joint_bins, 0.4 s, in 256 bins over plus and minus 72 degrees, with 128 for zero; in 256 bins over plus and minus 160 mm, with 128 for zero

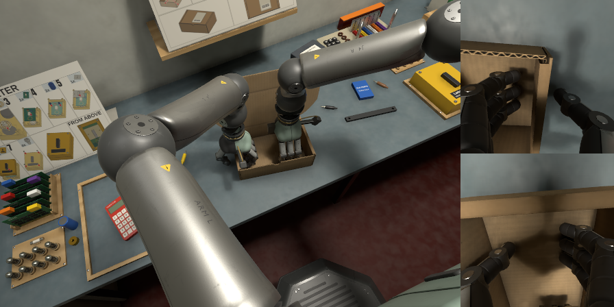R joints 88 4 -116 69 -64 7 -11, 569 -23 20, 0 0 -100, -98 21 0, 58, tips 0 -39 145, 23 37 146, 0 37 146, -23 37 146. L joints 92 18 -120 78 -62 7 49, 581 138 32, 0 2 -100, 21 98 2, 44, tips 0 32 145, 23 -30 146, 0 -30 146, -23 -30 146. Torso joints 762. Base. Camera 179 243 763, 51 -11 -85, -38 -92 -11

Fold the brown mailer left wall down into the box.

128 128 128 128 128 128 128 111 128 128 128 128 128 128 128 128 128 128 128 128 138 134 133 136 119 134 128 62 128 123 128 128 132 128 128 132 128 128 132 128 128 128 128 128
